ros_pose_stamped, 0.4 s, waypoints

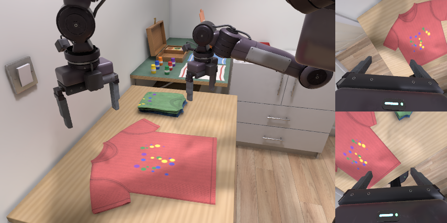R 443 26 215, 0 0 -100, 0 -100 0, 110. L 424 446 307, 4 0 -100, -1 -100 0, 110. Base. Camera -60 641 595, 64 -58 -51, -67 -74 -1
right_pose: {position: {x: 0.4427, y: 0.0260, z: 0.2148}, orientation: {x: 1.000, y: 0.000, z: -0.001, w: 0.001}}
right_gripper: {position: 0.1100}
left_pose: {position: {x: 0.4237, y: 0.4459, z: 0.3074}, orientation: {x: -1.000, y: 0.004, z: -0.018, w: 0.002}}
left_gripper: {position: 0.1100}
base: {forward: 0.0000, left: 0.0000, turn_left: 0.000}

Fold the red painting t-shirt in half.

right_pose: {position: {x: 0.4427, y: 0.0266, z: 0.2147}, orientation: {x: 1.000, y: 0.000, z: 0.000, w: 0.001}}
left_pose: {position: {x: 0.4412, y: 0.4627, z: 0.2809}, orientation: {x: -0.993, y: 0.027, z: -0.112, w: 0.019}}
